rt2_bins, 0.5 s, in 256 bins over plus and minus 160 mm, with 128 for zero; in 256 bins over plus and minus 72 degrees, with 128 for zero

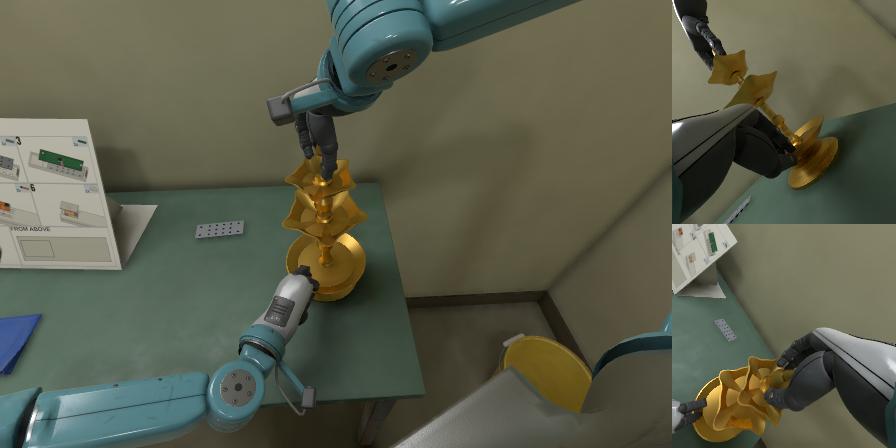R 472 -184 295, 0 0 -100, 100 -7 0, 37, tips 16 20 124, 21 72 125, 4 73 125. L 419 -133 62, 46 -49 -74, -51 54 -67, 0, tips 15 -37 123, 21 -49 125, 4 -51 124. Base. Head -28 49. Camera 140 -37 572, 58 -31 -75, -46 -89 0

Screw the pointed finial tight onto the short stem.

0 126 128 128 129 129 213 156 128 128 128 128 128 128 128 128 128 128 128 128 128 128 128 255 126 128 128 128 128 128 128 129 127 128 128 128 128 128
